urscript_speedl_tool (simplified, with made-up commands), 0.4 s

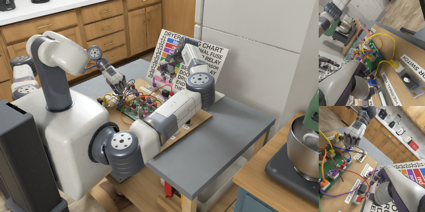R 29 666 1187, 0 100 0, -71 0 71, 10, tips 15 29 125, 15 65 125, 6 44 74, -10 40 66, -22 40 59. L -216 740 1185, 18 97 15, -72 3 70, 11, tips 15 -28 124, 15 -65 126, 6 -43 74, -10 -40 68, -21 -39 59. Base. Camera 789, -1 57 82, 100 2 0

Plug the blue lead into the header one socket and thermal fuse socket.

right: speedl(in_tool([0.057, -0.097, -0.035, 0.00, 0.00, 0.11]), a=5)
right: rq_move(164)
right: set_thumb([0.000, -0.026, 0.000])
right: set_index([0.000, 0.025, 0.000])
right: set_middle([0.000, 0.000, 0.000])
right: set_ring([0.000, 0.000, 0.000])
right: set_little([0.000, 0.000, 0.000])
left: speedl(in_tool([-0.002, 0.000, -0.052, 0.00, 0.00, 0.00]), a=5)
left: rq_move(166)
left: set_thumb([0.000, 0.021, 0.000])
left: set_index([0.000, -0.023, 0.000])
left: set_middle([0.000, 0.000, 0.000])
left: set_ring([0.000, -0.002, -0.002])
left: set_little([0.000, 0.000, 0.000])
set_base([0.000, 0.000, 0.000])
